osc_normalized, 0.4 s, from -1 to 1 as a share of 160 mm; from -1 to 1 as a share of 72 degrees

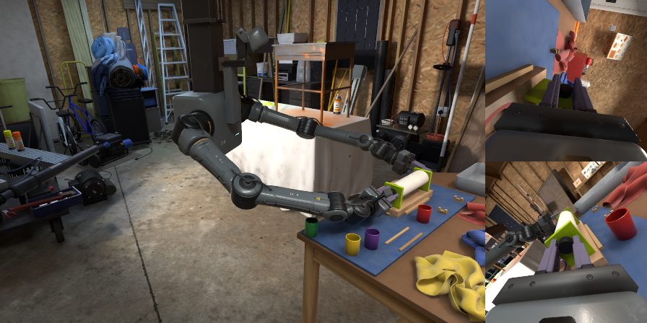R 752 -43 94, 47 88 -1, 76 -41 -50, 28. L 876 189 93, 85 -46 -26, 23 -13 97, 27. Base. Camera 714 -1171 613, -41 84 -35, 90 42 -4

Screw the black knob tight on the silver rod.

[-0.002, 0.002, 0.005, 0.307, 0.566, -0.006, 0.99, 0.000, 0.000, 0.000, 0.000, 0.000, 0.000, 0.97, 0.000, 0.000, 0.000]
